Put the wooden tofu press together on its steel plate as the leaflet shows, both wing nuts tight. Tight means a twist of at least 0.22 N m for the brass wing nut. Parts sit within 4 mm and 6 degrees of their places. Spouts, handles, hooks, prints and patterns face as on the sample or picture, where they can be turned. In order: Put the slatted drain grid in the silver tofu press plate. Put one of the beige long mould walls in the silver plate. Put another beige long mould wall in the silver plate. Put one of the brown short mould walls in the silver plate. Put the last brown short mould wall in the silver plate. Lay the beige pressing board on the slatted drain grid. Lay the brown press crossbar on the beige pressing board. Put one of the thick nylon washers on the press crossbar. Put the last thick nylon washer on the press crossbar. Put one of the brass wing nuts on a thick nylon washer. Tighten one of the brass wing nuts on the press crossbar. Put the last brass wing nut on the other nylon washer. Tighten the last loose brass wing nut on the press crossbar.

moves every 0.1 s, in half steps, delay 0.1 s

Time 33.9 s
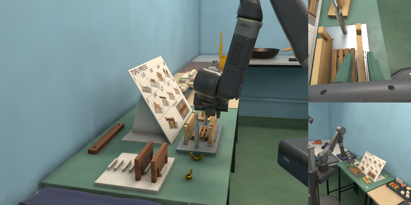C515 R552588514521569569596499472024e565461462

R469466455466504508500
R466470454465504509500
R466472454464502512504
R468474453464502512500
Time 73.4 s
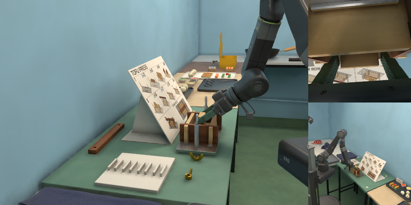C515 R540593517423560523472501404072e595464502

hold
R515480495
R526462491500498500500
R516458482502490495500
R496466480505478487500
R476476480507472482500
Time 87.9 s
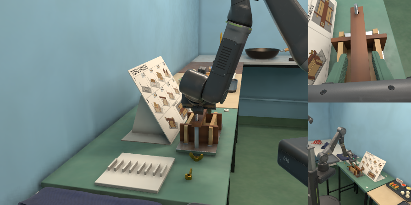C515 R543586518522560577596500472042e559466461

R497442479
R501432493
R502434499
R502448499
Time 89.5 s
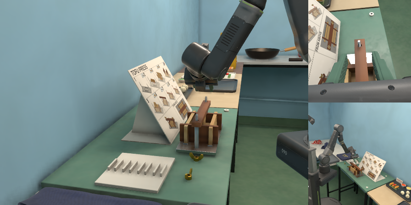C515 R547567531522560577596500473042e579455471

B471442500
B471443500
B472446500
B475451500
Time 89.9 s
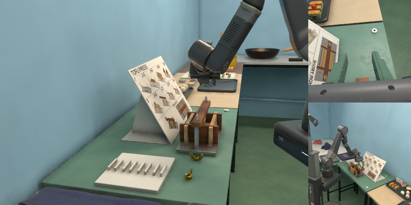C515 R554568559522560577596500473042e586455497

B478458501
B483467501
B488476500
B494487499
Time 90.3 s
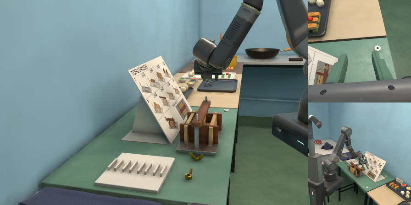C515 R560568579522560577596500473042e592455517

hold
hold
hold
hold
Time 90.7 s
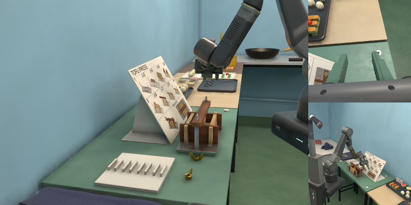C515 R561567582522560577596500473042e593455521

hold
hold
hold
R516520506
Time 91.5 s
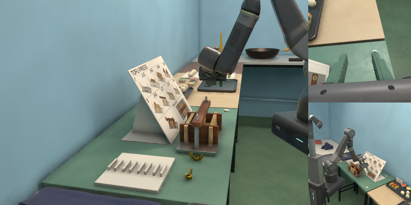C515 R568578586523560577596500471042e588458525

R551580528
R547574527500502500500
R544566525500502500500
R534554522
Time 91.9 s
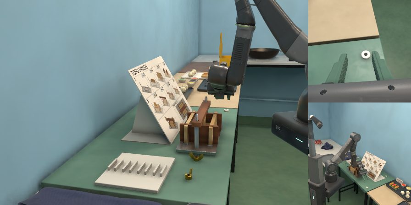C515 R578594592525560576595500469042e578469539

R525544522498502501500
R513524514
hold
R501498497
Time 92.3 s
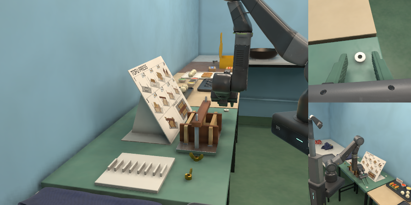C515 R582602596526560575595500468042e575477550

hold
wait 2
R505512507503500501500
R507524516
R507526521
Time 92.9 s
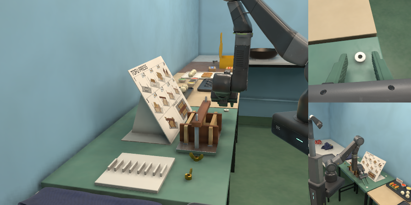C515 R582603597526560576595500468042e574478551

R508522518
R507516512
R505510507
R503504503
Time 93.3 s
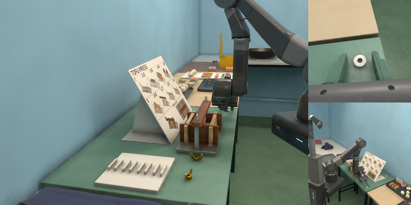C515 R584609601526560576595500468042e574484558

hold
hold
R499498498500500500460
R499498498500500500460
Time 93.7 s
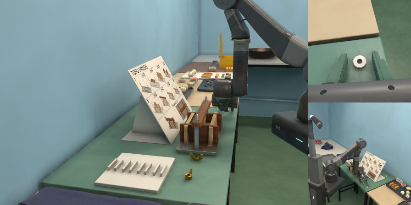C515 R584609601526560576595500468042e574484559

R502498499500500500460
hold
hold
R501500497500500500477
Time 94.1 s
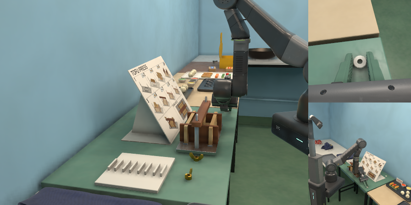C515 R584609601526560576595500468023e574484558

hold
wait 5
R502484499
R500466496500498500500
R493454484500494500500
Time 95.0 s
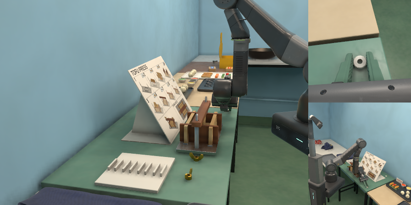C515 R584607601526560576595500468023e575481557

R484450468500490500500
R472446451500486500500
R464444437501482497500
R460444428501478497500
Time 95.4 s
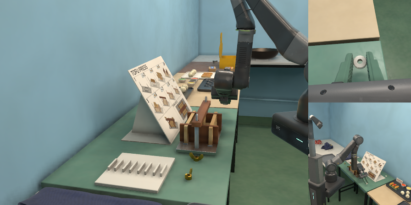C515 R580598595520560577597500475023e578473547

R457444423500478500500
R455446422499478503500
R454450420501476502500
R453454418500476500500
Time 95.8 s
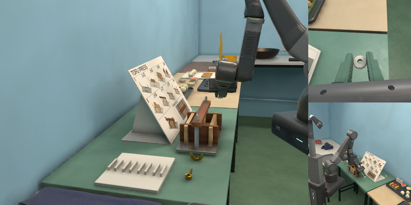C515 R570586579508560580600500491023e583462528

R451456419500476500500
R450460421501478502500
R454466424501478502500
R457474432498480501500
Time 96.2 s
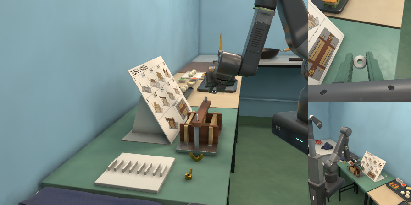C515 R560576561493559580600500509023e591455512

R462482443498482501500
R472500456500486500500
R482512469500490500500
R491512484500494500500
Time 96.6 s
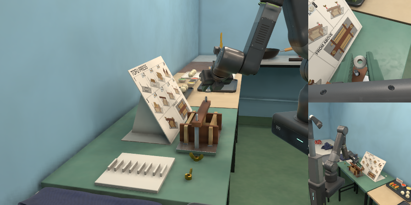C515 R551573548482560578598500522023e594454504

hold
hold
hold
hold
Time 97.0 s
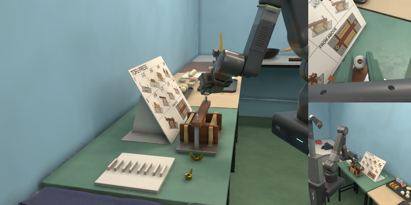C515 R550575546480560578597500525023e593455503

hold
R500500500
R501500502
R501500502
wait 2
R502500499
R502504499
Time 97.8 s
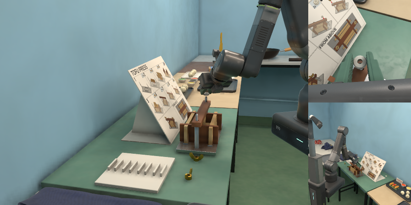C515 R550575546480560578597500524023e592455503

R503508501
R503510501
R502510499
R502510499
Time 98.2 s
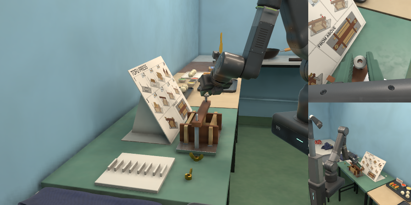C515 R550576546480560578597500524023e591456503

R500512500
R500512500
R502510499
R503510501
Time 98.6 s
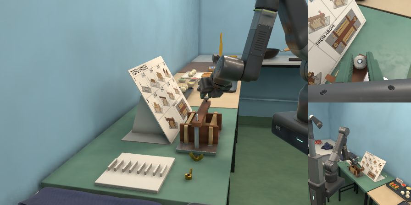C515 R550579546480560578597500524023e588458503

R503510501
R502510499
R502510499
hold
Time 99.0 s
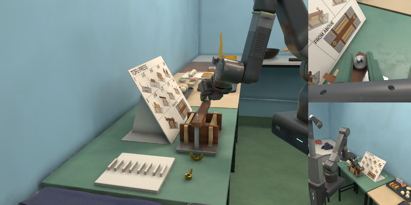C515 R550582546480560578597500524023e586459503

R502500499
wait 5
R502500499500500500513
hold
hold
hold
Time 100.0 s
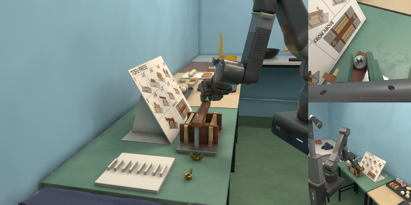C515 R550582546480559578597500524033e585460503

R501498502
hold
hold
R505476487498498501500
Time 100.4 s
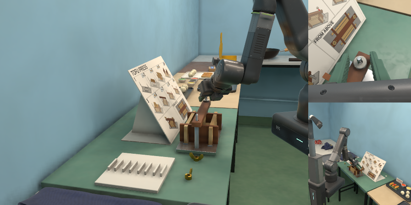C515 R550582547480559578597500524036e585460503

R505456481497496497500
R498454510492486492500
R485462550488474488500
R478470579485468487500
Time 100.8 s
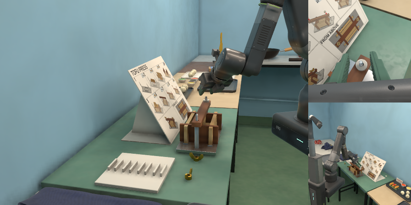C515 R549574547477564574595498532036e594454504

R475478592487468486507
R475482598487468486500
R476486600488466488500
R479488601490466491500
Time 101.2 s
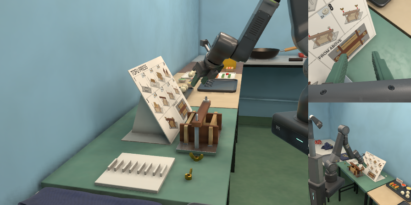C515 R544570567468574560584492554043e606449520

R481492602490466493500
R483496601491466495500
R485498600492464497500
R485500600493464499500
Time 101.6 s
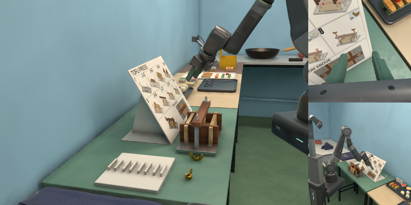C515 R539569590458579545566493574043e610449534

R482502599494464501500
R481508591495462502500
R479512586495462504500
R474516575497464508500
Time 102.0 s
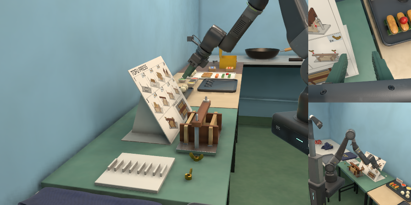C515 R536571611448581527543497590043e611455551

R466522563495464509500
R456528548495462509500
R449532538498464510500
R442534528498464510500
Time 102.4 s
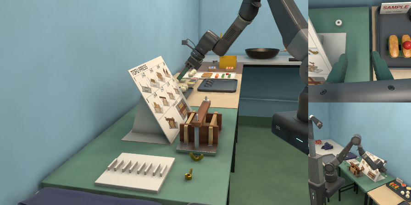C515 R527576624438578508516502599043e607465568

R439536520498464510500
R438538514496464511500
R437540506497464512500
R436540500499464512500
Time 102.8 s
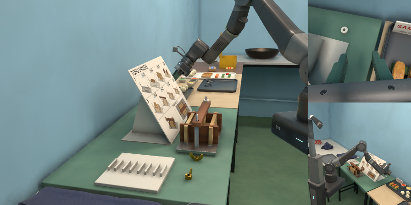C515 R514585629433574489488505599043e599481581

R437538491499464512500
R439538481499464512500
R439538470499464512500
R442536458500466511500
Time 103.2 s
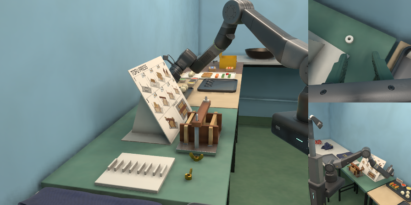C515 R500594626433568469461504592043e590499589

R449534448501470508500
R462530449501478506500
R473526457502486504500
R487514475
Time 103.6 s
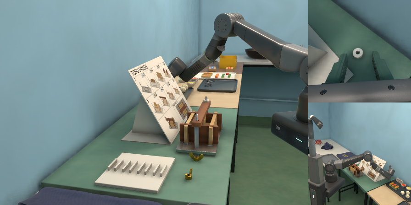C515 R490601616437565456444501583043e582512589

hold
hold
hold
hold
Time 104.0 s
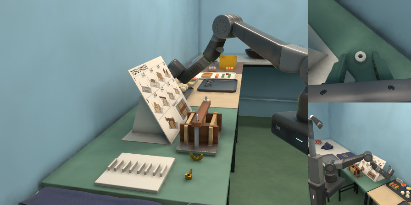C515 R489602614438565456443501582043e580513589

hold
hold
R501496497
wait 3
R495510493501500502500
R489524490
R485528487501498502500
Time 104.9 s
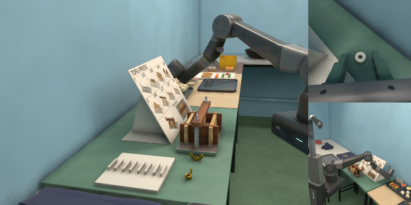C515 R488603614437564456443500582043e579513588

R486524489
R492516491
R495508493
R498504496
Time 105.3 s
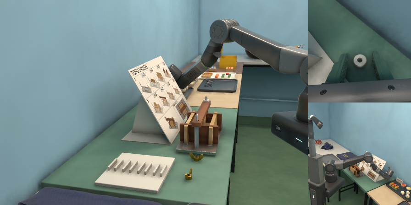C515 R485609612437564456442500581043e577518588

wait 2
R501496497500500500460
R501496497500500500460
R502496499500500500460
hold
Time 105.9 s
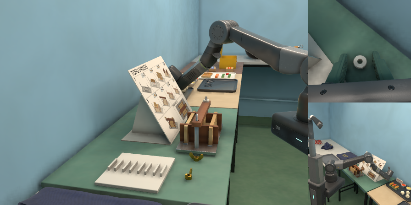C515 R484609611437564456442500581043e576519588

R504498498500500500460
hold
hold
hold
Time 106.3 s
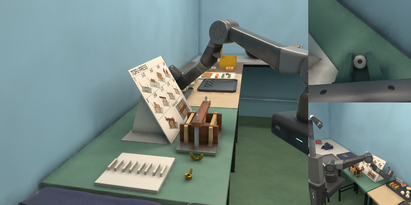C515 R484609611437564455442500581022e576519588

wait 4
R505484502
R510468509501502502500
R514450522499504503500
R513442536498508501500
R512432552498512501500
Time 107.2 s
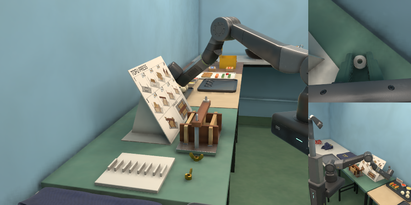C515 R486604614436563456443500582022e579515588

R510420559497514503500
R510410557498516505500
R512404552500518504500
R511398539501518502500
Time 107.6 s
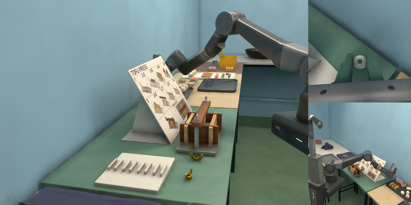C515 R488587626431562462452500588022e584508590

R512394527501520502500
R514392516501520502500
R512392503500520500500
R511394486500522500500
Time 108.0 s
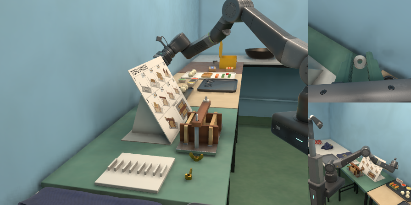C515 R490565633425561473465499594022e590494586

R513398470502522499500
R514412448501522497500
R515428430501522497500
R517444414501522497500
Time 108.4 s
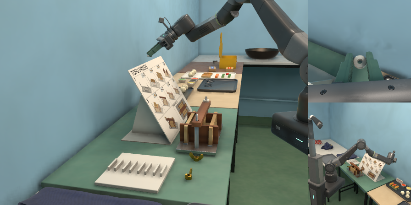C515 R493544627422561486481499598022e597475573

R519458404500520496500
R521472399500518496500
R521480399500516496500
R523488398499516498500
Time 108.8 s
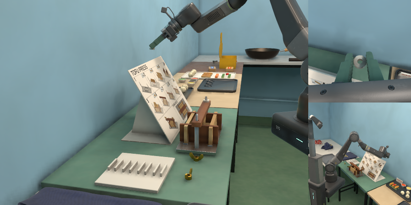C515 R496534607423563498497499600022e604459554

R522494396499516498500
R524502396500516496500
R525508397500514496500
R525514397501514497500
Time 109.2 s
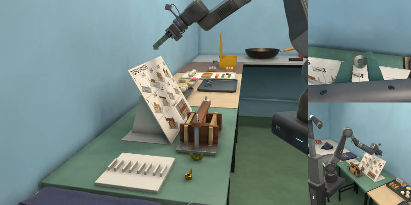C515 R501533585424565508509499600022e611450538

R526520399501514497500
R527524398498514496500
R527526403498512496500
R521522423499510498500
